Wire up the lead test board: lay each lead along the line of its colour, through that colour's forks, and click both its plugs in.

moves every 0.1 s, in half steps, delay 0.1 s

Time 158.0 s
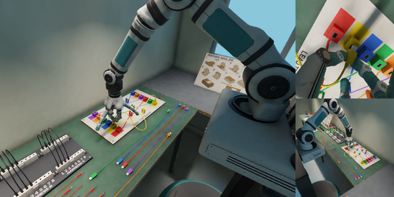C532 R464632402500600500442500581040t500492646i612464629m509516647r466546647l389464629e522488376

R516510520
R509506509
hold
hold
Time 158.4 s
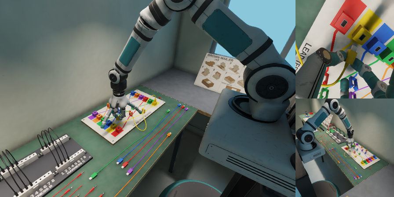C532 R468633407500600500442500581040t500492646i612464629m509516647r466546647l389464629e523489379

R503512506500504500500
R503526510500508500500
R501526506500508500500
R500518500
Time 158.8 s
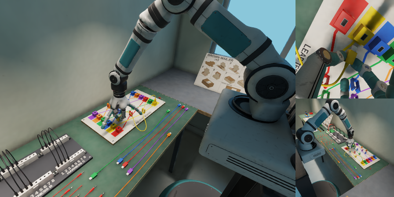C532 R468636408500600500444500583040t500492646i612464629m509516647r466546647l389464629e522491380

R500510496
R500502496
R499498494
R497496494
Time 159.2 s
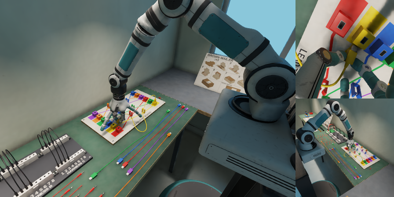C532 R467639407500600500445500584040t500492646i612464629m509516647r466546647l389464629e520493380

R495490491
R495486491
R495484489
R493486489
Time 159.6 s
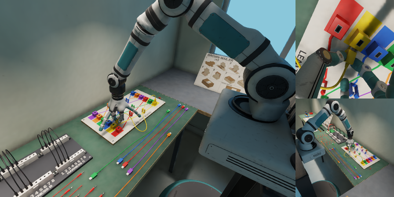C532 R466638406500600500445500584040t500492646i612464629m508517647r466546647l389464629e520493379

R493488489
R493490489
R495494489
R497498492
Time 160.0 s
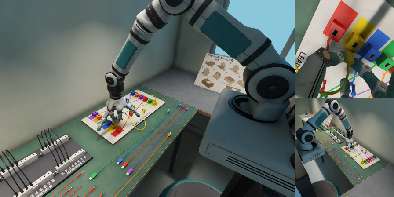C532 R464636403500600500445500584040t500492645i612464629m508517648r466546647l389464629e520491377

R498498496
R500494500
R506478505500506502500
R509464509500518502500
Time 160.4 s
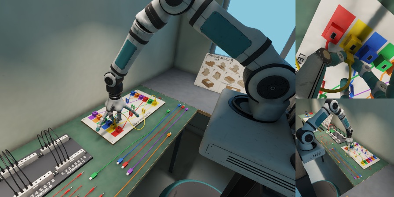C532 R464635402500600500445500584040t500492645i612464629m508517648r466546647l389464629e520491377

R507466507502540500500
R506480503502560500500
R502488500502568502500
R502490502502570502500
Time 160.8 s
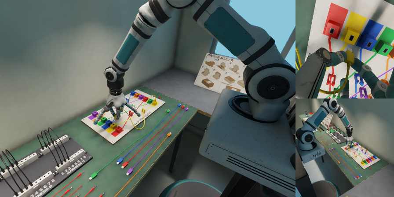C532 R465629403500600501471499596040t500492645i612464629m509517648r466546647l389464629e523487376

R504488500502570500500
R502488500502570500500
R500490498502570500500
R498494496502570500500
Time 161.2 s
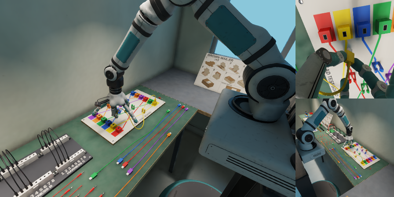C532 R465627404500600503524497597040t500492645i612464629m509517648r466546647l389464629e524486375

R497496494502570500500
R497498494502568500500
R496498496502558500500
R496498496502546500500
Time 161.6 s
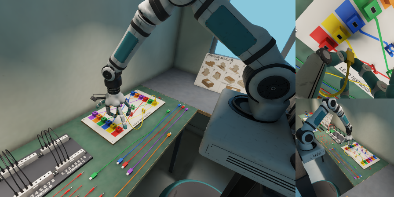C532 R464627402502600504570496572040t500492645i612464629m509517648r466546647l389464629e523486374

R500498498502526500500
hold
hold
hold
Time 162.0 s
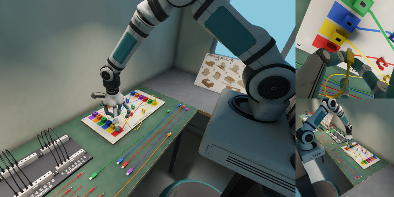C532 R463627402503600505584495555040t500492645i612464629m509517648r466546647l389464629e522486373

R492508485493496489500
R485518472488494481500
R486526476492496485500
R495526489495498493500
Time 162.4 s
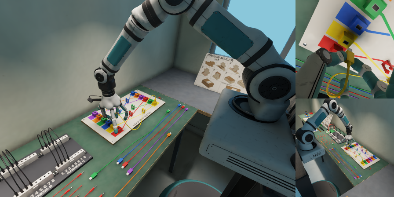C532 R461630398512599500581490557040t500492645i612464629m509517648r466546647l389464629e519491373

R500516496
hold
hold
R502500502
R502502502
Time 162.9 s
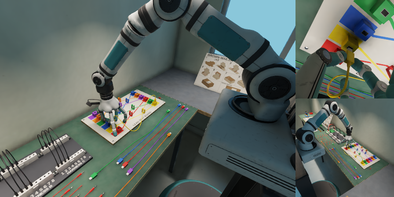C532 R460633397514599498581490558040t500492645i612464629m509517648r466546647l389464629e516495373

R502502502
R502502502
R502502500
R502502500
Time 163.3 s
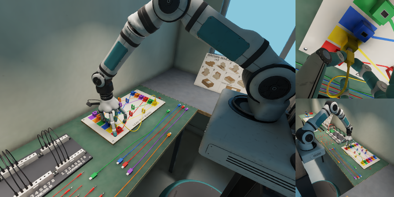C532 R460634397514599498581490558040t500492645i612464629m509517648r466546647l389464629e516496374

hold
R500502502
R500504502
R502504502
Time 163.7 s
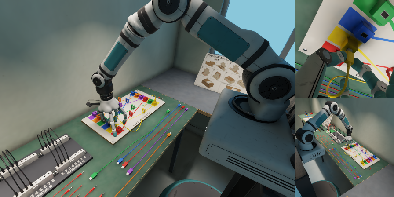C532 R460634397514599498581490558040t500493645i612464629m508517648r466546647l389464629e515496374

R502506502
R502508502
R504510500
R504510500
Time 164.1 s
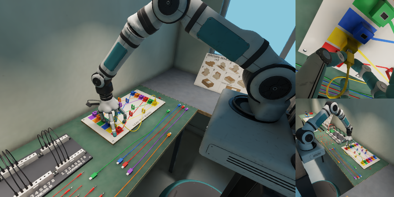C532 R460634397514599498581490558040t500493645i612464629m507518647r466546647l389464629e515497374

R504510502
hold
hold
R502508504
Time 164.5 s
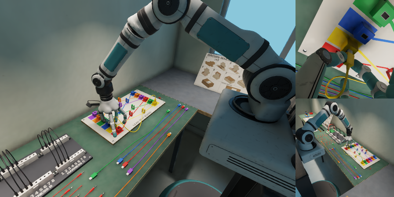C532 R460635397514599498581490558040t500493645i612464629m507518647r466546647l389464629e515497374

R499508506
hold
hold
R504510502
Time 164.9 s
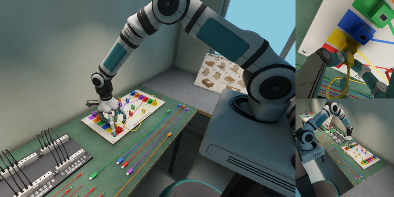C532 R459634398514599499581490558040t500493644i612464629m506518647r466546647l389464629e515497374

Rt500494504
Rt500490505
R504512502t500489506
R502508500t500498501
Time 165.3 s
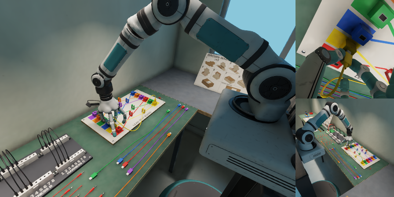C532 R459635398514599498581490558041t500484649i612464629m505511644r466546647l389464629e515498374

Rt500511496
Rt500522489
hold
Rt500516491
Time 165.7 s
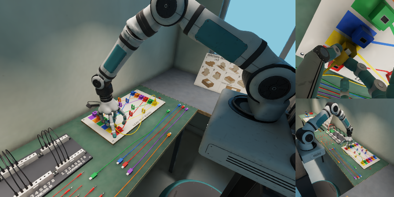C532 R459637398514599498581490558039t500481651i612464629m503506642r466546647l389464629e514498374

Rt500520487
Rt500523484
Rt500527481
Rt500525483
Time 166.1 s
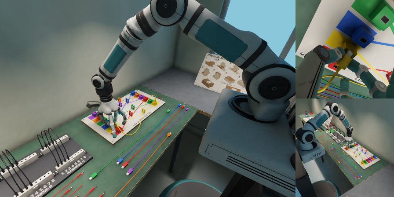C532 R459637398514599498581490558040t500487647i612464629m504513645r466546647l389464629e514498374

Rt500521486
hold
hold
hold
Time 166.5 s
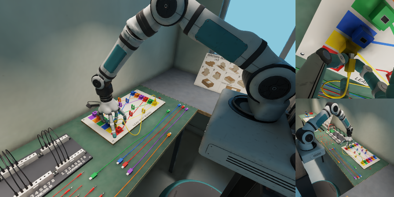C532 R459637398514599498581490558040t500496642i612464629m509521649r466546647l389464629e515498374

hold
hold
hold
hold
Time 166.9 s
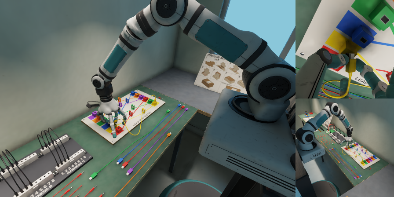C532 R459637398514599498581490558040t500497641i612464629m510521649r466546647l389464629e514498374

hold
hold
R502480500500490498500
R502464500500476498500
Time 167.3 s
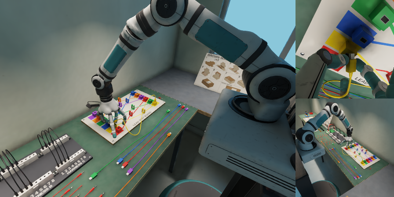C532 R459637398514599498581490558040t500498641i612464629m511521649r466546647l389464629e514498374

R501466492500458498500
R498480484500446498500
R496492479502442496500
R497498476502444496500
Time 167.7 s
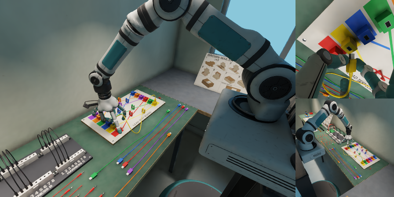C532 R459631396515599503561488579040t500498641i612464629m511521649r466546647l389464629e516495371

R497500474502444496500
R496500477502442498500
R497508486502444498500
R501518492502446498500
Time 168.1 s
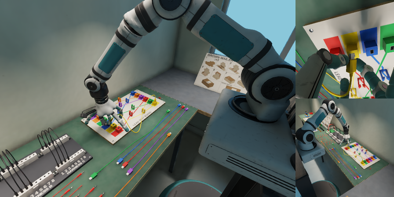C532 R457631391515598512521486597039t500498641i612464629m511521649r466546647l389464629e515493366

R502522496502450498500
R504522498502458498500
R504524500500472500500
R502524500500486500500
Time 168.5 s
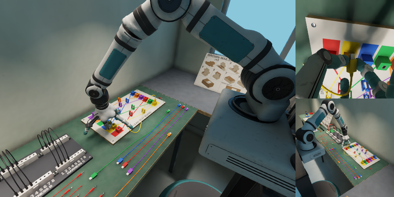C532 R457636390511598518484484597039t500498641i612464629m512521650r466546647l389464629e513495364

R502522500
R502520500
hold
hold
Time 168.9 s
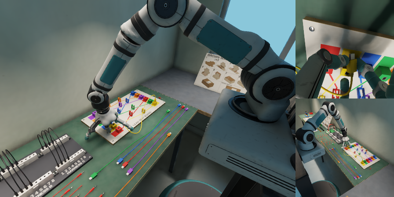C532 R457641390510598519477484596039t500499640i612464629m512521650r466546647l389464629e511498364

R502498500
hold
Rt500491503m500497498
Rt500490499m505507500
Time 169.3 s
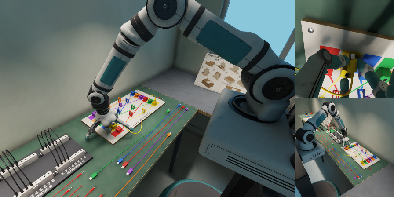C532 R457642390510598519478484596039t500499640i612464629m512521650r466546647l389464629e511499364

Rt500490499m504506499
Rt500490498m504509500
Rt500488503m504504499
Rt500489506
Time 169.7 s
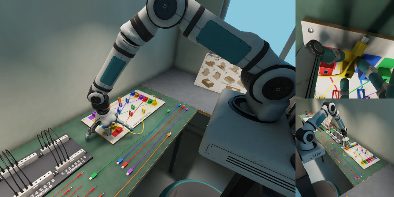C532 R457642390510598519478484596054t500485640i612464629m517527649r466546647l389464629e511499364

Rt500492505m503500498
Rt500495503
hold
Rt500498501
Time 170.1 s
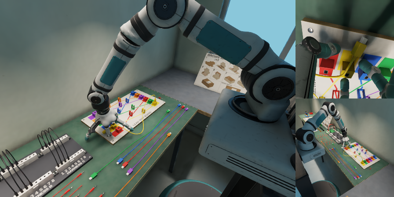C532 R457642390510598519478484596062t500475646i612464629m520528647r466546647l389464629e511499364

hold
hold
R504484502492496501500
R502470502484494502500
R492470503476492503500
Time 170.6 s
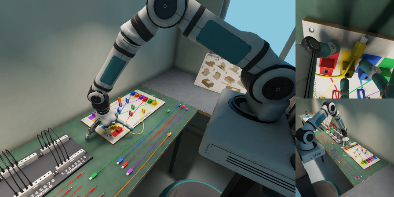C532 R457641390509598516477486596063t500474646i612464629m520528647r466546647l389464629e512498365

R482480502470492503500
R478488502472492503500
R482490502477492504500
R492492501488496503500
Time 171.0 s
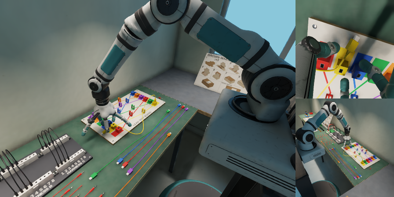C532 R453636390507600497471505596063t500474646i612464629m520528647r466546647l389464629e514497370

hold
R502498500498500500500
hold
hold
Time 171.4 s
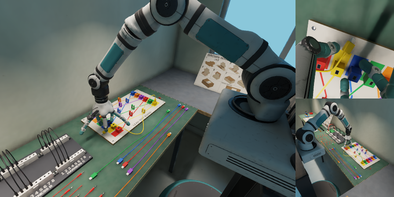C532 R452635390506599492469510595063t500474646i612464629m520528647r466546647l389464629e514498372

Rt500502500m495493500
hold
Rm495493500
hold
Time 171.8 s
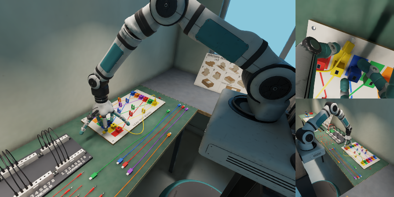C532 R452635390506599491469510595058t500475646i612464629m517524647r466546647l389464629e514498372

hold
hold
hold
hold
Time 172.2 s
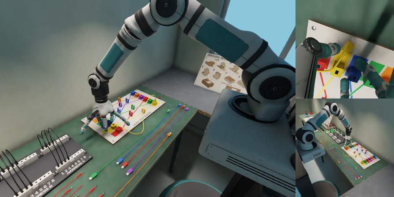C532 R452635390506599491469510595055t500476646i612464629m514520647r466546647l389464629e514498372

hold
hold
hold
hold
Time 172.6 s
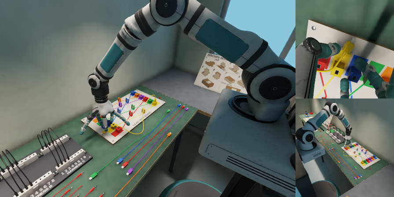C532 R452635390506599491469510595055t500476646i612464629m514520647r466546647l389464629e514498372

hold
Rr492511500
Rr493510500
Rr494509500
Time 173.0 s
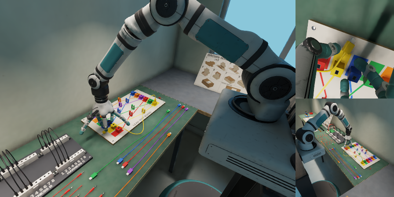C532 R452635390506599491469510595059t500476646i612464629m514520647r463551647l389464629e514498372

Rr496506500
Rr497505501
Rr497504501
Rr497504500
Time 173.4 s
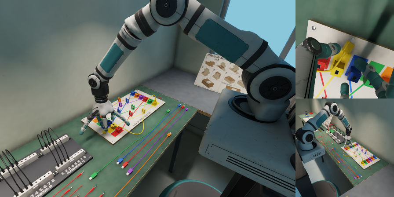C532 R452635390506599491469510595066t500476646i612464629m514520647r456560648l389464629e514498372

Rr496505500
Rr496505500
Rr497504500
Rr497505499
Rr497505499
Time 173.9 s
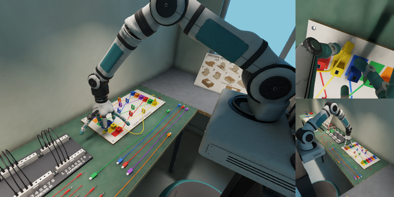C532 R452635390506599491469510595071t500476646i612464629m514520647r452566647l389464629e514498372

R502502500502500502500r497505499
R504514500508496505500r497504499
R504526498513492509500r497504499
R504528498511494507500r497503499
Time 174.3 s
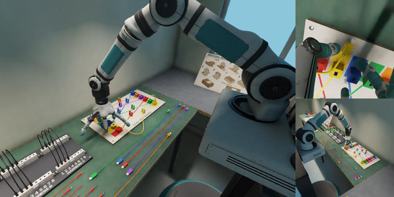C532 R452638390504600495467506594076t500476646i612464629m514520647r448572646l389464629e514498372

R504522500
R504512502500498502500
hold
R502496500
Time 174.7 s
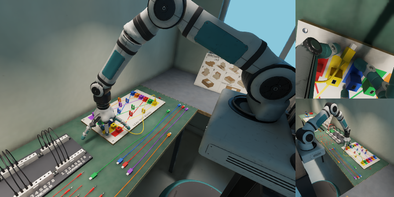C532 R452642390501600498465502594078t500476646i612464629m514520647r446575645l389464629e512500371

hold
hold
hold
Rt500508500m496494500
hold
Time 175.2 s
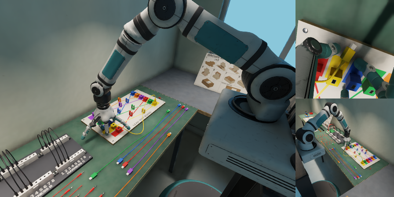C532 R452642390501600498465502594078t500476646i612464629m514520647r446575645l389464629e513500371

Rm496494500
Rm496494500
Rm496495499
hold
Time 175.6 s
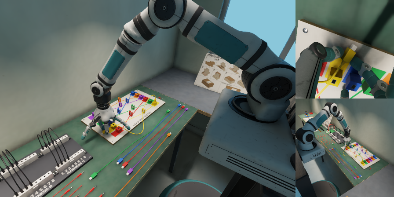C532 R452642390501600498465502594068t500483646i612464629m509513648r446575645l389464629e513500371

Rt500501500m496494498
Rt500502500m495492498
Rt500504500m496492498
Rt500506499m496491496
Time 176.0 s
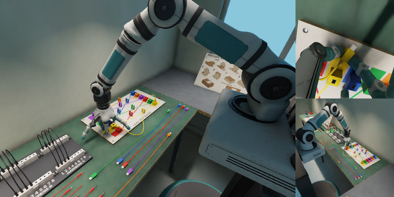C532 R452642390501600498465502594066t500482648i612464629m507510648r446575645l389464629e513500371

Rt500508497m497492495
Rt500509495m499494496
hold
R502496500
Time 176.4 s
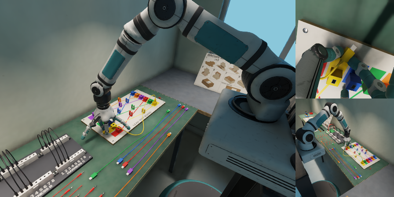C532 R452642390501600498465502594065t500484647i612464629m507511648r446575645l389464629e513500371

R502492500
hold
hold
hold
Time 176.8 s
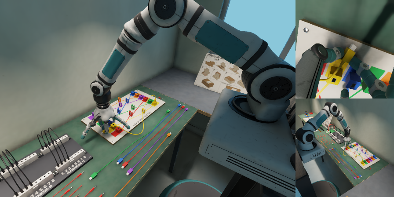C532 R452641390501600498465502594065t500485647i612464629m508512648r446575645l389464629e513499371

Rt500508500m491487491
Rt500511499
hold
Rt500517494
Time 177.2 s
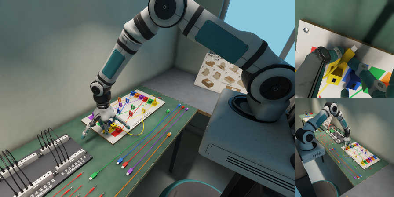C532 R452641390501600498465502594064t500485650i612464629m505511647r446575645l389464629e513499371

Rt500521490
Rt500523485
Rt500516488
hold
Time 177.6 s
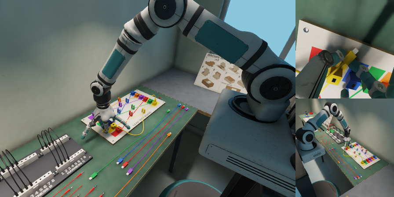C532 R452641390501600498465502594063t500491648i612464629m505517648r446575645l389464629e513499371

hold
hold
hold
R514480499502488500500
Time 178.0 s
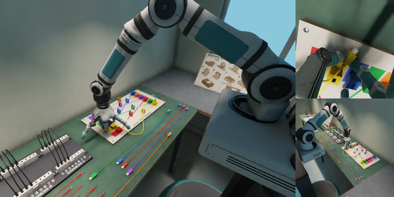C532 R452641390501600498465502594063t500492646i612464629m505518649r446575645l389464629e513499371

R528464503502472500500
R533462515502460502500
R533470532500456502500
R532476540500464500500
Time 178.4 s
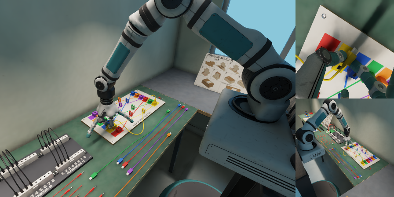C532 R457635392500600500444500583063t500492646i612464629m505518649r446575645l389464629e516493371

R532480542500474500500
R532488542500484500500
R534494542
R532502538
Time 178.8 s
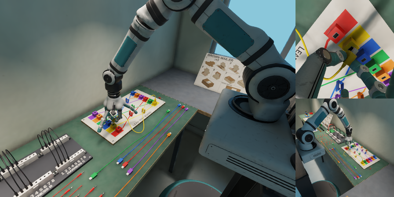C532 R464632401500600500431500572063t500492646i612464629m505518649r446575645l389464629e521489375

R525508529502500500500
R514508516
R506502505
hold
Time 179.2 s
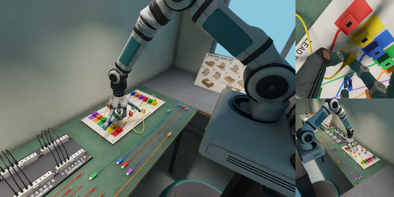C532 R468633406500600500431500572063t500492646i612464629m505518649r446575645l389464629e523489379

hold
R504516502500514500500
R505532507500528500500
R504532504500520500500
R500520500
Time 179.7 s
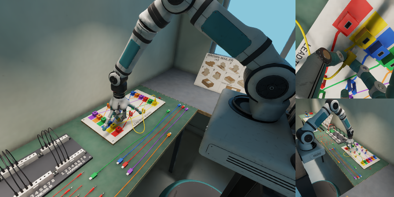C532 R468637407500600500439500579063t500492646i612464629m505518649r446575645l389464629e521491380

R500508498
R500502496500500502500
R497500494
R495496491
